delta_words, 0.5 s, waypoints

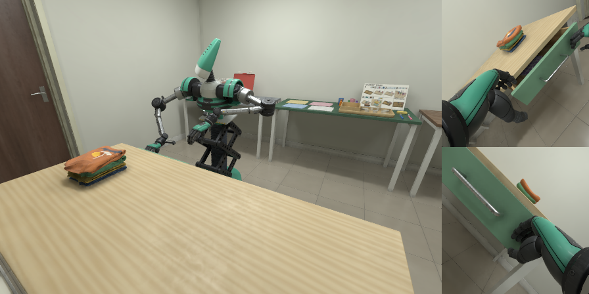R -494 624 1292, -25 77 -58, -13 -62 -77, 22, tips 14 28 124, 21 65 126, 4 66 125, -12 65 122, -27 68 109. L -156 449 1169, -20 97 -14, 79 24 57, 75, tips 15 -2 124, 21 -91 126, 4 -92 125, -13 -92 122, -28 -92 108. Base. Camera 1286, 0 38 92, 100 1 0

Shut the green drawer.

R left 13 down 2 near 21 tipnear 2 cw 3 tipright 1 open 1t500500500i500500500m500500501r499502501l500500500 L right 0 open 1t500500500i500500500m500500500r500500500l500499499 B500500500
